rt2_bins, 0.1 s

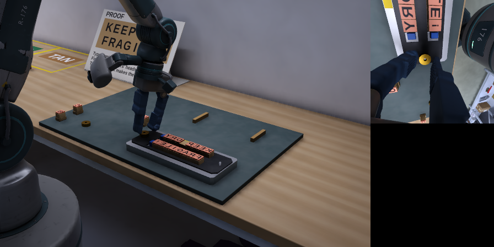R 425 19 63, -21 6 -98, -94 25 22, 30. Base. Camera -260 -699 523, 70 58 -41, 64 -77 1

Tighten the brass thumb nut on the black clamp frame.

0 128 126 128 128 128 170 169 128 128 128
